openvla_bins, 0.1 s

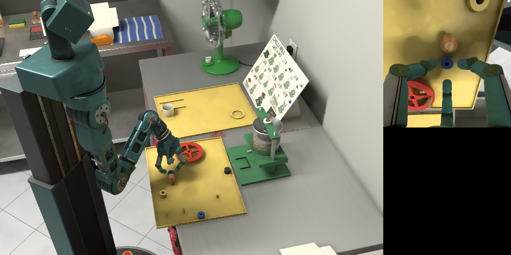R -86 159 1842, 4 77 64, -94 -19 28, 42, tips 0 -29 152, 25 15 152, -25 15 152. Base. Camera 1356, -4 -76 -64

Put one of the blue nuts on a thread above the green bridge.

128 133 132 128 128 128 73 128 128 128 128 128 128 128 128 128 128 128 128
